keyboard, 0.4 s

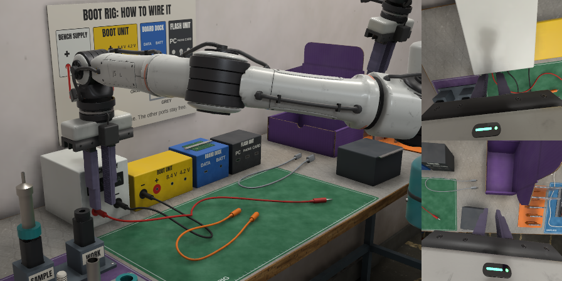R 413 267 1366, -16 97 19, 77 0 64, 23. L -212 419 970, 0 100 0, 70 0 72, 23. Base. Camera 485, 0 29 96, 100 1 0

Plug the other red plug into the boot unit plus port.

L> d37 r35 w8 e10
